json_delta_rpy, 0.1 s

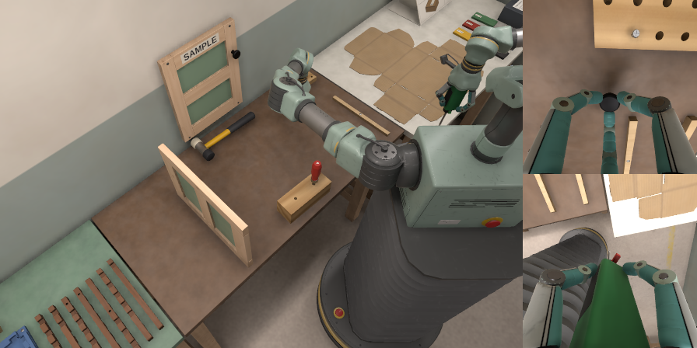R 399 -107 254, -1 0 -100, 5 -100 0, 42, tips 0 -28 145, 26 15 145, -26 15 146. L 587 379 36, 0 0 -100, 96 -29 0, 25, tips 0 21 146, 18 -10 145, -18 -11 145. Base. Camera -494 481 1233, 54 3 -84, 1 -100 -3

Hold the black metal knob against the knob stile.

{"right": {"grip": 0.19}, "left": {"position": {"x": -0.8, "y": 0.0, "z": 14.6}, "grip": 0.07}}
